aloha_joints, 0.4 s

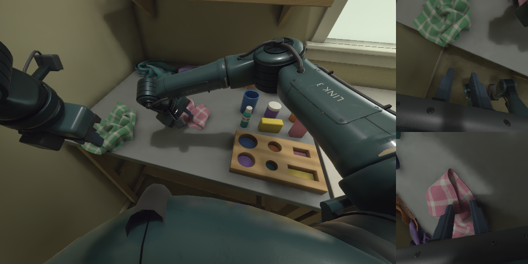R joints 93 6 -109 80 -109 97 -136, 525 -80 827, 29 -50 -82, -42 70 -57, 28. L joints 100 51 -79 136 88 -97 64, 362 162 969, 34 0 -94, -33 -94 -12, 28. Torso joints 302. Base. Head -14 48. Camera 105 -19 1228, 64 -16 -75, -24 -97 0
[1.739, 0.885, -1.380, 2.374, 1.531, -1.688, 1.118, 0.25, 1.621, 0.107, -1.897, 1.395, -1.902, 1.694, -2.373, 0.25, 0.302, 0.000, 0.000, 0.000, -0.241, 0.846]

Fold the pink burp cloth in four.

[1.739, 0.885, -1.380, 2.374, 1.531, -1.688, 1.118, 0.25, 1.620, 0.126, -1.904, 1.395, -1.909, 1.680, -2.388, 0.25, 0.302, 0.000, 0.000, 0.000, -0.240, 0.846]
